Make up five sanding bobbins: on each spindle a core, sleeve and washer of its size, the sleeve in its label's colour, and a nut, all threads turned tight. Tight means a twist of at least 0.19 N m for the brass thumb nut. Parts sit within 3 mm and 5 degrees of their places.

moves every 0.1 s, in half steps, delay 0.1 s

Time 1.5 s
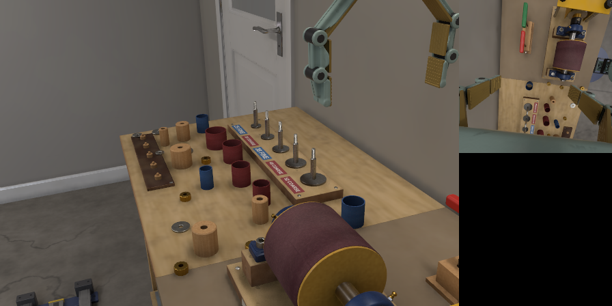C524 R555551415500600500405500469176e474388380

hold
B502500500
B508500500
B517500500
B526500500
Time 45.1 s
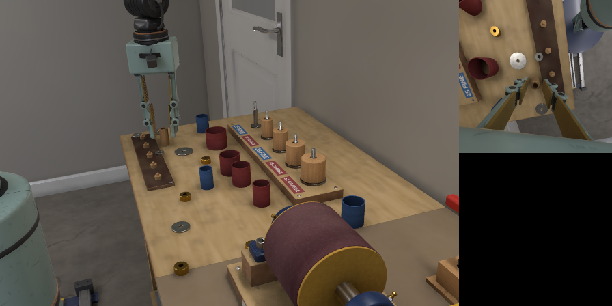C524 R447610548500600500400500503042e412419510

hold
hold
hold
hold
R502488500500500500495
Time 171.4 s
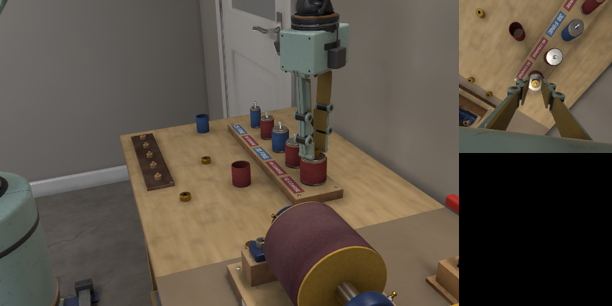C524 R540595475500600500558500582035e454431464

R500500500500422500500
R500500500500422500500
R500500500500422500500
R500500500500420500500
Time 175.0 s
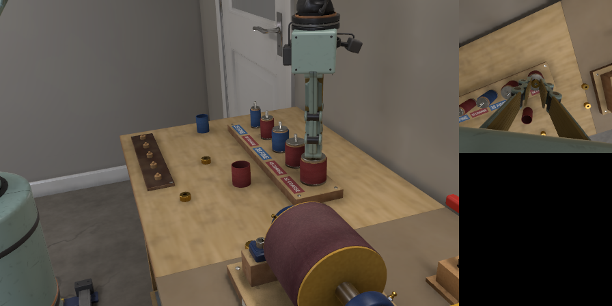C524 R540595475500600500469500405024e454431464

R500502500500576498500
R500502500500580498500
R500500500500582500500
R500500500502582502500
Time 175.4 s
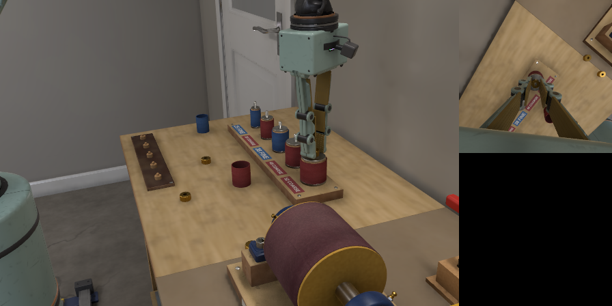C524 R540595475500600500420500440024e454431464

R500500500502580500500
R500500500500580500500
R500500500498580500500
R500500500500580500500
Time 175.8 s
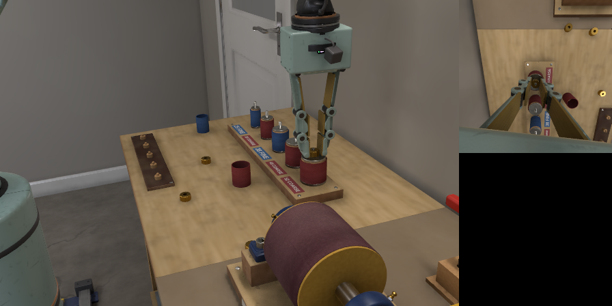C524 R540595475500600500400500497024e454431464

R500500502500580500500
R500500500500580500500
R500500500500580500500
R500500500502578500500
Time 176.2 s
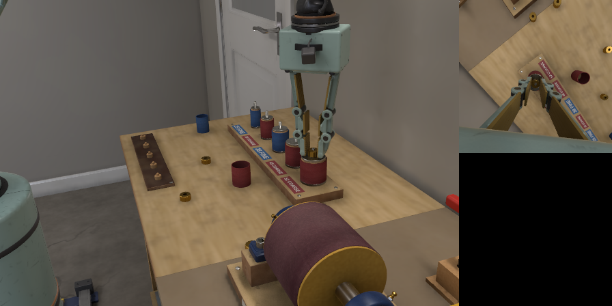C524 R540595475500600500417500556024e454431464

R500500500500578500500
R500500500500578500500
R500500500500578500500
R500500500500578500500
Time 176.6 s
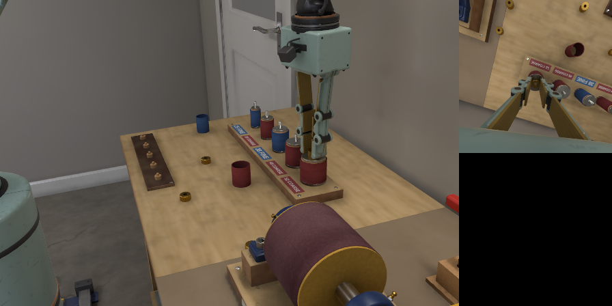C524 R540595475500600500463500593024e454431464

R500500500500576500500
R500500500500576500500
R500500500500578500500
R500500500500578500500
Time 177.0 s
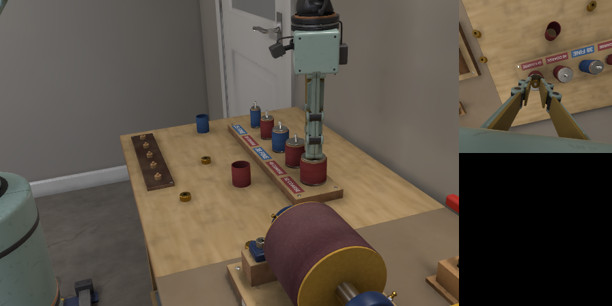C524 R540595475500600500522500598024e454431464

R500500500500578500500
R500500500500578500500
R500500500500578500500
R500500500500578500500
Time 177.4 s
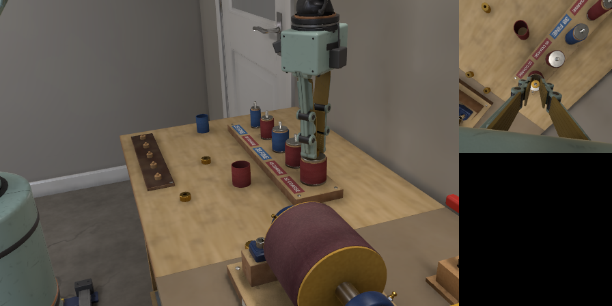C524 R540595475500600500573500568024e454431464

R500500500500576500500
R500500500500576500500
R500500500500578500500
R500500500500578500500
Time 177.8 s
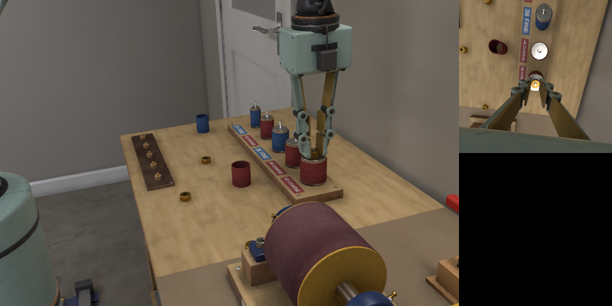C524 R540596475500600500599500515024e454431464

R500500500500578500500
R500500500500578500500
R500500500500578500500
R500500500500578500500
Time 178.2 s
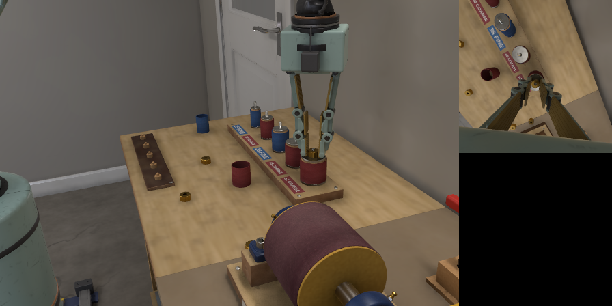C524 R540596475500600500590500456024e454431464

R500500500500576500500
R500500500500572500500
R500500500500562500500
R500500500500552500500
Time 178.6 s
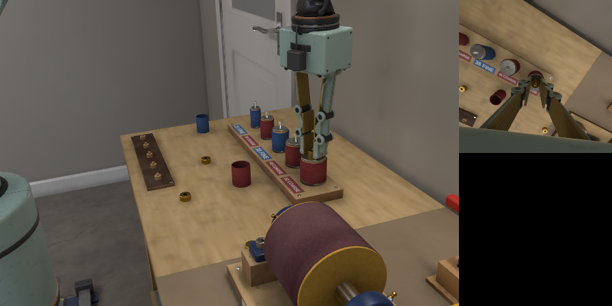C524 R540596475500600500554500416024e454431464

R500500500500544500500
R500500500500532500500
hold
R500500500500504500500
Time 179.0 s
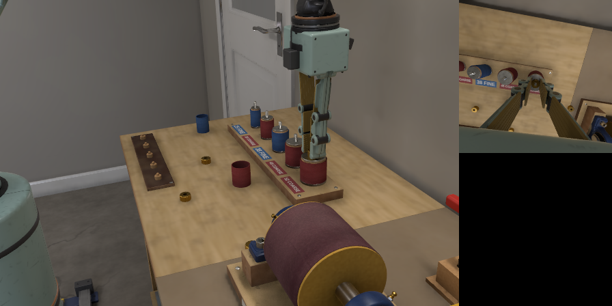C524 R540596475500600500533500406024e454431464

hold
hold
R500500500500498500511
hold
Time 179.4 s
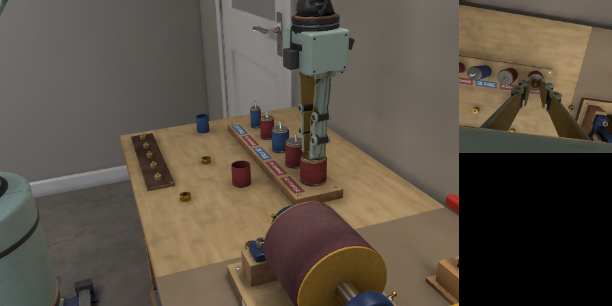C524 R540596475500600500533500405024e454431464

R500500500500500500500
hold
R500500500500494500500
R500500500500476500500
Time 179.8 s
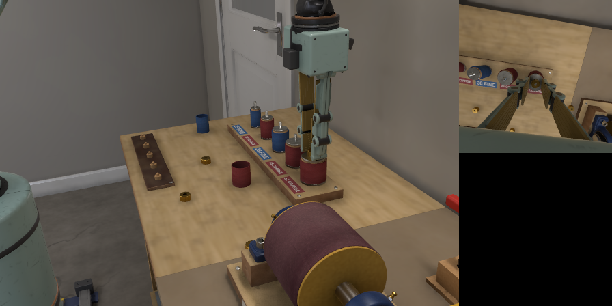C524 R540596475500600500534500406035e454431464

R500500500500456500500
R500500500500438500500
R500500500500426500500
R500500500500422500500
